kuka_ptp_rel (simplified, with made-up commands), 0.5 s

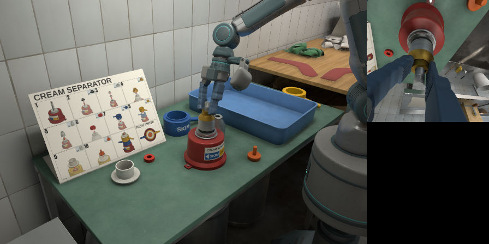R joints -24 18 107 32 52 -74, 465 308 195, -6 43 -90, -97 17 14, 29. Torso joints 103. Base. Camera 36 1102 637, 50 -73 -47, -83 -56 0

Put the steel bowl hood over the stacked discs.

PTP_REL {A1 -0.02, A2 0.03, A3 -0.16, A4 -0.17, A5 0.21, A6 0.23}
GRIP(46.4)
